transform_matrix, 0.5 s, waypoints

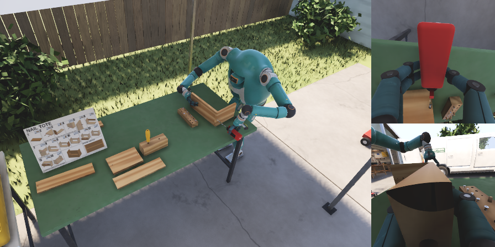R 497 -44 84, -6 100 -1, 100 6 -1, 11, tips 0 -16 145, 12 12 146, -12 12 146. L 468 346 72, 16 -19 -97, 99 7 15, 35, tips 0 26 145, 12 -26 146, -12 -26 146. Base. Camera 1545 1197 1359, -44 -58 -68, -83 56 5
right matrix: 0.005 0.998 -0.060 0.497 0.006 0.060 0.998 -0.044 1.000 -0.005 -0.005 0.084; gripper: 0.011; thumb: 0.000 -0.016 0.145; index: 0.012 0.012 0.146; middle: -0.012 0.012 0.146
left matrix: -0.042 0.986 0.161 0.468 0.979 0.073 -0.192 0.346 -0.201 0.149 -0.968 0.072; gripper: 0.035; thumb: 0.000 0.026 0.145; index: 0.012 -0.026 0.146; middle: -0.012 -0.026 0.146
base: 0.000 0.000 0.000

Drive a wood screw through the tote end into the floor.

right matrix: 0.004 0.998 -0.058 0.496 0.005 0.058 0.998 -0.038 1.000 -0.005 -0.005 0.084; gripper: 0.000; thumb: 0.000 0.022 0.120; index: 0.012 -0.019 0.128; middle: -0.012 -0.016 0.131
left matrix: -0.042 0.986 0.160 0.469 0.979 0.073 -0.190 0.338 -0.199 0.149 -0.969 0.072; gripper: 0.020; thumb: 0.000 -0.012 0.125; index: 0.012 0.007 0.131; middle: -0.012 0.007 0.131
